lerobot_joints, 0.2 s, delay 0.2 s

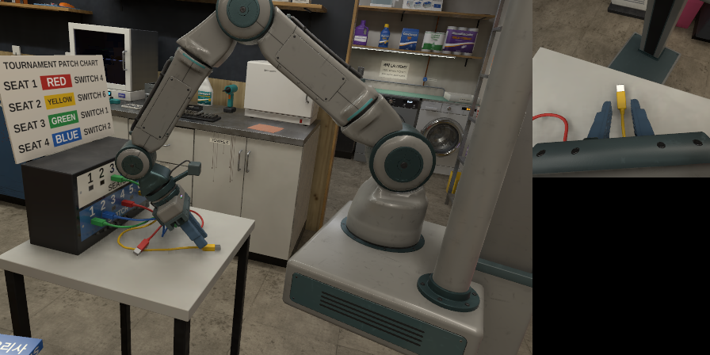R joints -20 49 5 103 -13 66 -3, 417 127 29, -48 -37 -80, -61 79 0, 27. Torso joints 545. Base. Camera -46 743 453, 43 -84 -33, -87 -48 10
{"j1.pos": -20.2, "j2.pos": 48.8, "j3.pos": 5.4, "j4.pos": 103.1, "j5.pos": -12.7, "j6.pos": 65.6, "j7.pos": -3.5, "grip.pos": 24, "t1.pos": 544.6, "forward.pos": 0.0, "left.pos": 0.0, "turn_left.pos": 0.0}

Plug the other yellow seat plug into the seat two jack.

{"j1.pos": -20.0, "j2.pos": 49.7, "j3.pos": 5.1, "j4.pos": 104.9, "j5.pos": -13.1, "j6.pos": 62.9, "j7.pos": -3.2, "grip.pos": 24, "t1.pos": 544.7, "forward.pos": 0.1, "left.pos": 0.0, "turn_left.pos": 0.0}
